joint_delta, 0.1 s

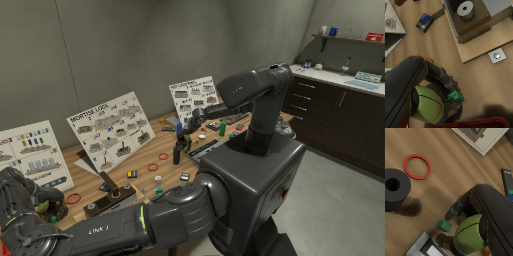R joints 93 51 -107 104 70 -57 47, 497 -210 36, -21 -5 -98, 95 22 -21, 14, tips 15 26 125, 15 66 125, 6 43 74, -10 40 66, -21 39 59. L joints 63 57 -57 61 98 -86 -80, 504 436 26, -4 20 -98, -19 96 21, 9, tips 15 -35 124, 24 -58 125, 6 -59 125, -10 -42 56, -22 -41 51. Torso joints 360. Base. Camera -162 452 703, 59 -63 -50, -70 -71 7

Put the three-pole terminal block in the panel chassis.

R500500500500499500500498t500504500i500498501m500500499r500500500l500500499 L500500500500500500500491t502481493i498510496m499510496r500500500l501501501 B500500500
